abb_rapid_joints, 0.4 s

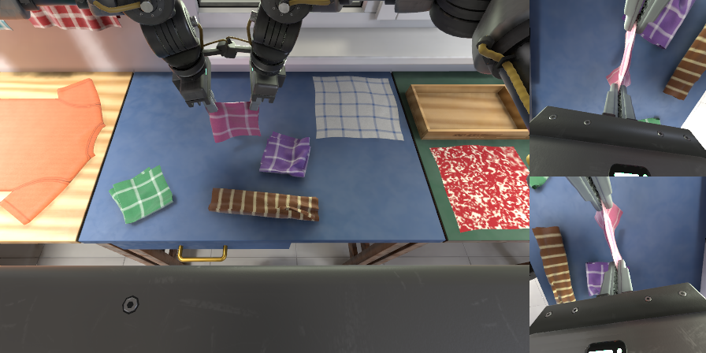R joints 98 3 -106 81 -62 9 76, 565 25 943, 7 23 -97, 99 7 9, 4. L joints 98 23 -105 98 -67 2 79, 559 126 943, 12 -15 -98, -99 -7 -11, 3. Torso joints 738. Base. Head 0 62. Camera 115 0 1415, 47 0 -88, 0 -100 0
T_ROB_R: MoveAbsJ [98.1,2.9,-105.7,80.7,-62.4,8.9,75.9], vmax, fine, tool0;
T_ROB_R: g_MoveTo 3.6;
T_ROB_L: MoveAbsJ [98.5,22.5,-104.7,97.6,-67.4,1.9,78.9], vmax, fine, tool0;
T_ROB_L: g_MoveTo 2.8;
Set_torso [737.9];
Set_base [0.0,0.0,0.0];
Set_head [-0.1,61.9];

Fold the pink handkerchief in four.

T_ROB_R: MoveAbsJ [97.1,-1.9,-107.3,70.6,-61.4,10.7,72.0], vmax, fine, tool0;
T_ROB_R: g_MoveTo 0.0;
T_ROB_L: MoveAbsJ [97.7,23.7,-106.0,91.4,-65.9,3.0,70.7], vmax, fine, tool0;
T_ROB_L: g_MoveTo 4.9;
Set_head [-0.2,62.0];
